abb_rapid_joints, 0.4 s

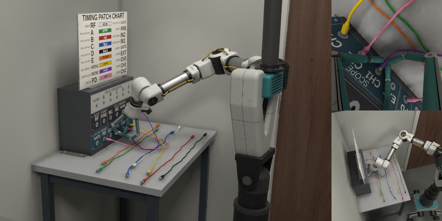R joints 93 42 -115 96 62 -56 -51, 732 -243 7, 42 -5 -91, -41 88 -24, 6, tips 0 -13 168, 5 5 165, -4 6 166. Torso joints 368. Base. Camera -415 1269 656, 50 -83 -26, -85 -52 2
MoveAbsJ [93.2,42.3,-115.0,95.7,62.0,-56.4,-50.8], vmax, fine, tool0;
g_MoveTo 5.6;
Set_thumb [0.0,-13.1,168.4];
Set_index [5.4,4.9,165.4];
Set_middle [-4.2,5.9,165.9];
Set_torso [368.1];
Set_base [0.0,0.0,0.0];

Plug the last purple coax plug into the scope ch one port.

MoveAbsJ [94.9,42.7,-116.3,98.0,59.7,-55.8,-50.1], vmax, fine, tool0;
g_MoveTo 0.0;
Set_thumb [0.0,-3.7,163.8];
Set_index [-0.2,0.7,162.4];
Set_middle [0.1,-4.1,160.9];
Set_base [0.2,0.0,0.0];
